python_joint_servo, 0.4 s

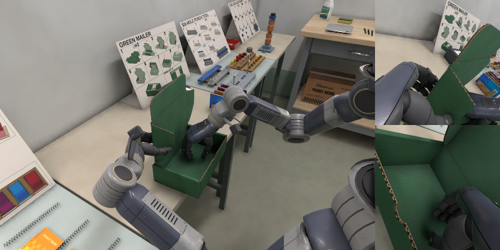R joints 26 42 -55 99 37 -81 1, 504 -43 817, 1 0 -100, 76 65 1, 26, tips 14 27 123, 21 68 125, 4 68 125, -13 70 121, -28 72 109. L joints 28 43 -24 78 80 -81 17, 556 90 943, -26 -87 -43, -96 29 0, 48, tips 15 -14 125, 21 -77 125, 4 -77 125, -12 -77 122, -27 -78 109. Torso joints 475. Base. Camera 211 514 1402, 42 -69 -59, -86 -52 0
right.servo_j([0.459, 0.725, -0.966, 1.721, 0.650, -1.419, 0.025])
right.gripper.move(0.026)
right.move_thumb(0.014, 0.027, 0.123)
right.move_index(0.021, 0.068, 0.125)
right.move_middle(0.004, 0.068, 0.125)
right.move_ring(-0.013, 0.070, 0.121)
right.move_little(-0.028, 0.072, 0.109)
left.servo_j([0.486, 0.746, -0.412, 1.367, 1.399, -1.421, 0.302])
left.gripper.move(0.048)
left.move_thumb(0.015, -0.014, 0.125)
left.move_index(0.021, -0.077, 0.125)
left.move_middle(0.004, -0.077, 0.125)
left.move_ring(-0.012, -0.077, 0.122)
left.move_little(-0.027, -0.078, 0.109)
torso.move(0.475)
base.move(0.000, 0.000, 0.000)

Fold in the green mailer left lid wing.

right.servo_j([0.463, 0.709, -0.977, 1.709, 0.641, -1.408, 0.015])
right.gripper.move(0.023)
right.move_thumb(0.015, 0.029, 0.123)
right.move_index(0.020, 0.066, 0.125)
left.servo_j([0.492, 0.650, -0.424, 1.531, 1.245, -1.298, 0.461])
left.gripper.move(0.043)
left.move_index(0.021, -0.076, 0.125)
left.move_middle(0.004, -0.068, 0.125)
left.move_ring(-0.012, -0.068, 0.122)
left.move_little(-0.027, -0.069, 0.109)
